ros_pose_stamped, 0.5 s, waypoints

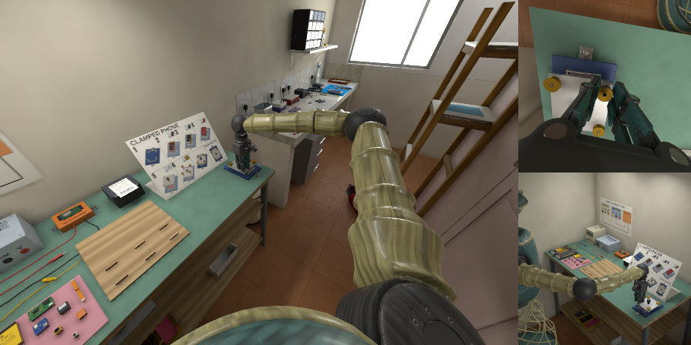R 822 -368 68, -1 0 -100, -27 96 0, 22. Base. Camera 125 -45 634, 67 -40 -62, -51 -86 0
pose: {position: {x: 0.8225, y: -0.3682, z: 0.0680}, orientation: {x: 0.138, y: -0.990, z: -0.002, w: 0.003}}
gripper: {position: 0.0223}
base: {forward: 0.0000, left: 0.0000, turn_left: 0.000}

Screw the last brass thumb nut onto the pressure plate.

pose: {position: {x: 0.8235, y: -0.3656, z: 0.0685}, orientation: {x: 0.138, y: -0.990, z: 0.000, w: 0.001}}
gripper: {position: 0.0126}
base: {forward: 0.0002, left: 0.0000, turn_left: 0.000}
